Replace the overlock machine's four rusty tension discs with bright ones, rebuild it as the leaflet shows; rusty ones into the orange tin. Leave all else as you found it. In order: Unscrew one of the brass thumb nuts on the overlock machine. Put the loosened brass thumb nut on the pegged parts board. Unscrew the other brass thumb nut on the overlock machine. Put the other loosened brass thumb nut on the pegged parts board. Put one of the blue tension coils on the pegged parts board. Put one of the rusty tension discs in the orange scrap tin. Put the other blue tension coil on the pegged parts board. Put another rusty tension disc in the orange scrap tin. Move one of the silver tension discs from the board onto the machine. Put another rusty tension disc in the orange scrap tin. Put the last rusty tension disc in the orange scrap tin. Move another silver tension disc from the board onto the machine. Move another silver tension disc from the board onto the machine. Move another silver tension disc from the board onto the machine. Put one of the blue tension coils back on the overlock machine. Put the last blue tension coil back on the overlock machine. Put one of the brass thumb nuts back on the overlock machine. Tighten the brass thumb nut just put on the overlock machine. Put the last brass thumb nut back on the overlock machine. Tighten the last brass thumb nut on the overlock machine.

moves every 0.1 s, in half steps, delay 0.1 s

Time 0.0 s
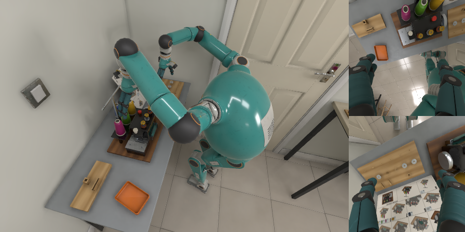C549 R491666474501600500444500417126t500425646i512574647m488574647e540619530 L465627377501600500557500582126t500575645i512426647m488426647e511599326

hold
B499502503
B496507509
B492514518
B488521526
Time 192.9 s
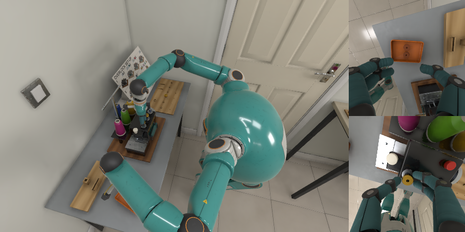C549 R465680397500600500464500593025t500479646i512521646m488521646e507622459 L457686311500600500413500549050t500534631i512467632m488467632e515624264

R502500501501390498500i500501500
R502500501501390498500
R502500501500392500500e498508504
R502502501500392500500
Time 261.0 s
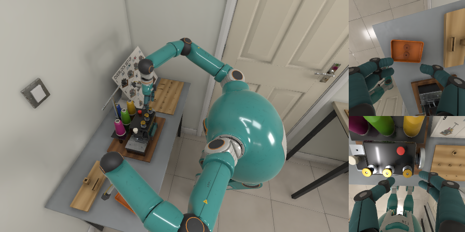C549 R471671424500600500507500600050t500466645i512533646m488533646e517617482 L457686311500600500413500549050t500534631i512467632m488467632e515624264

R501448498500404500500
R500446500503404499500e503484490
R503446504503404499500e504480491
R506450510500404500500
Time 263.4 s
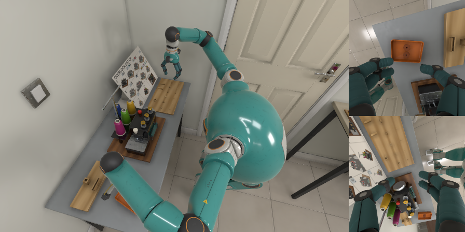C549 R500652467500600500591500458050t500466645i512533646m488533646e550620515 L457686311500600500413500549050t500534631i512467632m488467632e515624264

R505500507500466500500
hold
hold
hold
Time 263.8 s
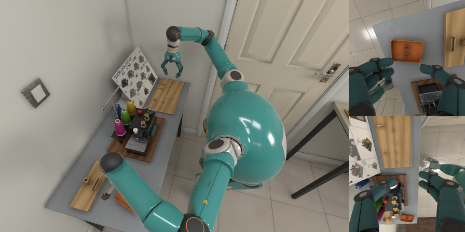C549 R501652468500600500598500478050t500466645i512533646m488533646e552619516 L457686311500600500413500549050t500534631i512467632m488467632e515624264

hold
hold
hold
hold
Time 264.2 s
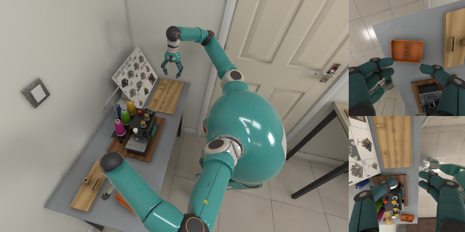C549 R501652468500600500598499478050t500466645i512533646m488533646e552619516 L457686311500600500413500549050t500534631i512467632m488467632e515624264

hold
hold
hold
hold
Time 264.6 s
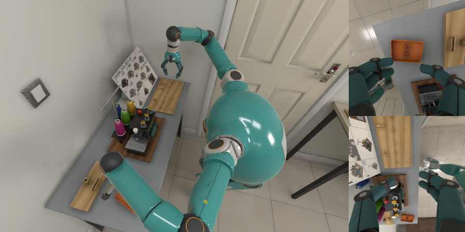C549 R501652468500600500598499478050t500466645i512533646m488533646e552619516 L457686311500600500413500549050t500534631i512467632m488467632e515624264

done
